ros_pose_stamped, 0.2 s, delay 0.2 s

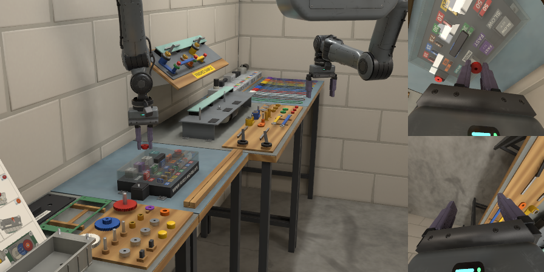R 504 -218 175, 0 0 -100, 0 100 0, 94. L 163 549 112, -1 -1 -100, 9 100 -1, 25. Base. Camera -1393 677 610, 94 -20 -29, -21 -98 0
right_pose: {position: {x: 0.5039, y: -0.2178, z: 0.1754}, orientation: {x: 0.000, y: -1.000, z: 0.000, w: 0.000}}
right_gripper: {position: 0.0940}
left_pose: {position: {x: 0.1626, y: 0.5492, z: 0.1124}, orientation: {x: -0.043, y: -0.999, z: 0.007, w: 0.003}}
left_gripper: {position: 0.0251}
base: {forward: 0.0000, left: 0.0000, turn_left: 0.000}

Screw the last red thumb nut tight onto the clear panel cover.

left_pose: {position: {x: 0.0826, y: 0.5658, z: 0.1065}, orientation: {x: 0.204, y: -0.979, z: 0.007, w: 0.002}}
left_gripper: {position: 0.0004}
